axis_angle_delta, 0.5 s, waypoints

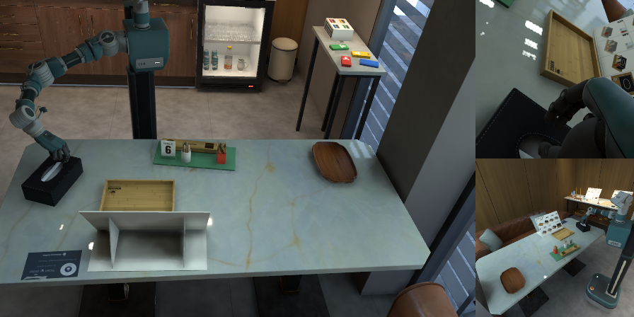R 540 -442 877, 1 3 -100, 53 85 3, 22, tips 15 28 124, 24 65 125, 6 65 125, -10 40 66, -21 39 60. Base. Camera 2031 -297 2065, -71 31 -64, 33 94 9

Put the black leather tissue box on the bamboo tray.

position: 1.7 -4.1 0.0; rotation: -0.39 0.32 -0.86 2.4; gripper: 2.1; thumb: 0.0 -0.1 0.0; index: 0.0 0.0 0.0; middle: 0.0 0.0 0.0; ring: 0.0 0.0 0.0; little: 0.0 0.0 0.0
base: 0.0 0.0 0.0
